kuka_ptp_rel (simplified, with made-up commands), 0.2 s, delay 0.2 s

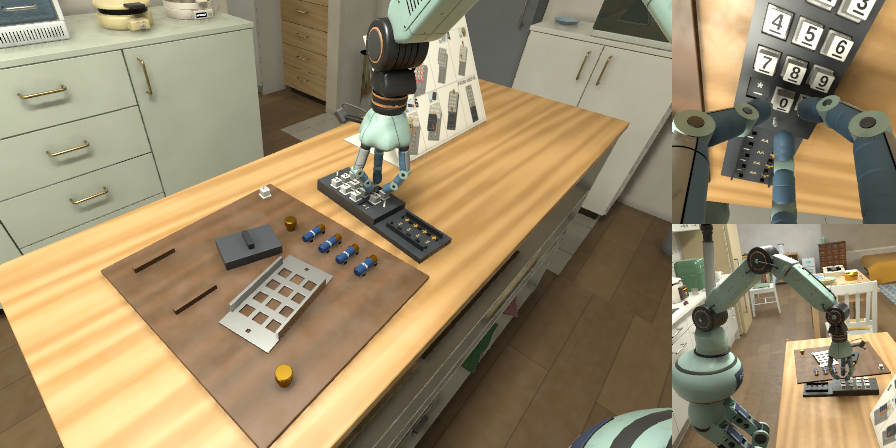R joints 22 40 86 4 46 82, 510 -214 68, 0 -1 -100, -29 -96 0, 24, tips 0 -20 146, 18 10 147, -16 9 146. Torso joints 262. Base. Camera 148 299 467, 52 -57 -63, -72 -70 4

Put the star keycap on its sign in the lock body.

PTP_REL {A1 0.01, A2 -0.17, A3 0.05, A4 -0.01, A5 0.12, A6 0.00}
GRIP(26.7)
